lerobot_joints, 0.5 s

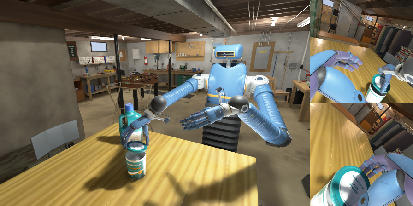R joints 72 24 -52 67 19 -85 57, 1001 -281 1152, 17 -11 -98, 84 -50 21, 104, tips 16 -17 142, 22 102 142, 5 103 142, -10 98 137. L joints 59 16 -33 86 58 -54 62, 880 -60 1289, 6 -91 -42, -100 -2 -10, 116, tips 15 27 139, 23 -111 142, 6 -111 142, -11 -112 137. Torso joints 474. Camera 1552 155 1589, -82 -48 -30, -50 87 -3
{"right_j1.pos": 72.1, "right_j2.pos": 24.3, "right_j3.pos": -52.1, "right_j4.pos": 66.9, "right_j5.pos": 19.2, "right_j6.pos": -84.7, "right_j7.pos": 56.9, "right_grip.pos": 90, "right_thumb_x.pos": 15.8, "right_thumb_y.pos": -16.8, "right_thumb_z.pos": 141.8, "right_index_x.pos": 22.3, "right_index_y.pos": 102.2, "right_index_z.pos": 142.4, "right_middle_x.pos": 5.4, "right_middle_y.pos": 102.8, "right_middle_z.pos": 142.1, "right_ring_x.pos": -10.5, "right_ring_y.pos": 97.7, "right_ring_z.pos": 137.4, "left_j1.pos": 58.8, "left_j2.pos": 15.9, "left_j3.pos": -33.4, "left_j4.pos": 86.1, "left_j5.pos": 57.5, "left_j6.pos": -53.9, "left_j7.pos": 61.9, "left_grip.pos": 100, "left_thumb_x.pos": 15.1, "left_thumb_y.pos": 26.8, "left_thumb_z.pos": 138.8, "left_index_x.pos": 23.1, "left_index_y.pos": -110.9, "left_index_z.pos": 142.2, "left_middle_x.pos": 6.0, "left_middle_y.pos": -110.8, "left_middle_z.pos": 142.1, "left_ring_x.pos": -10.5, "left_ring_y.pos": -111.5, "left_ring_z.pos": 137.5, "t1.pos": 474.1}

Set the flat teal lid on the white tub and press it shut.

{"right_j1.pos": 72.2, "right_j2.pos": 23.9, "right_j3.pos": -52.2, "right_j4.pos": 65.1, "right_j5.pos": 17.7, "right_j6.pos": -83.8, "right_j7.pos": 58.1, "right_grip.pos": 77, "right_thumb_x.pos": 15.8, "right_thumb_y.pos": 9.2, "right_thumb_z.pos": 145.8, "right_index_x.pos": 21.3, "right_index_y.pos": 85.1, "right_index_z.pos": 143.4, "right_middle_x.pos": 6.2, "right_middle_y.pos": 92.2, "right_middle_z.pos": 142.0, "right_ring_x.pos": -10.5, "right_ring_y.pos": 97.4, "right_ring_z.pos": 137.4, "left_j1.pos": 59.4, "left_j2.pos": 7.7, "left_j3.pos": -37.4, "left_j4.pos": 69.1, "left_j5.pos": 57.6, "left_j6.pos": -45.6, "left_j7.pos": 55.0, "left_grip.pos": 100, "left_thumb_x.pos": 15.1, "left_thumb_y.pos": 26.8, "left_thumb_z.pos": 138.8, "left_index_x.pos": 23.1, "left_index_y.pos": -110.9, "left_index_z.pos": 142.2, "left_middle_x.pos": 6.0, "left_middle_y.pos": -110.8, "left_middle_z.pos": 142.1, "left_ring_x.pos": -10.6, "left_ring_y.pos": -111.5, "left_ring_z.pos": 137.5, "t1.pos": 473.9}
